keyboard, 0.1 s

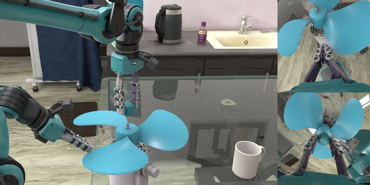R -27 438 840, 0 100 0, -69 0 -73, 41. L -146 550 789, 64 71 29, 41 0 -91, 0. Camera 769, 1 43 90, 100 -1 0

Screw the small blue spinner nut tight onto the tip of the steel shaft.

R> f8 x10
